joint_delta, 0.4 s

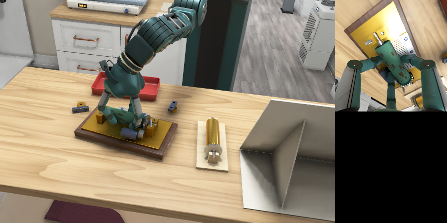R joints -2 35 66 -33 -79 -123, 610 -38 57, 0 0 -100, -58 82 0, 47, tips 0 -31 152, 30 17 152, -27 15 152. Torso joints 732. Base. Camera 1190 301 576, -75 -29 -59, -40 92 6

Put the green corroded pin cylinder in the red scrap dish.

R500498526502480487475t500516494i479488491m520489491 B500500500
